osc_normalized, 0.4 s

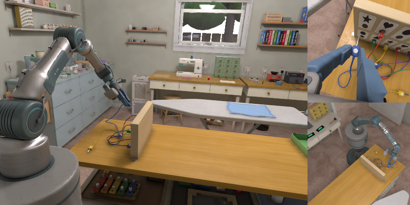R 598 -417 958, -13 -57 -81, -93 36 -10, 19. Base. Camera -684 -257 1382, 92 -24 -30, -24 -97 4

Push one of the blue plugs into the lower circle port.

[-0.107, -0.213, -0.564, 0.058, 0.108, -0.093, 1.00, 0.000, 0.000, 0.000]
